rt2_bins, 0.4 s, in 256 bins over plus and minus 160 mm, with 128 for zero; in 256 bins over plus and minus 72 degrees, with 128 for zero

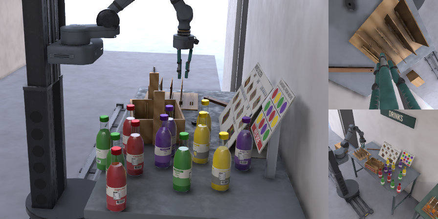R 553 124 128, 0 0 -100, -100 -1 0, 29. Base. Camera 621 -2045 660, -7 95 -31, 100 8 3

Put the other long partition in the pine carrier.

0 128 127 95 128 128 128 198 128 128 128
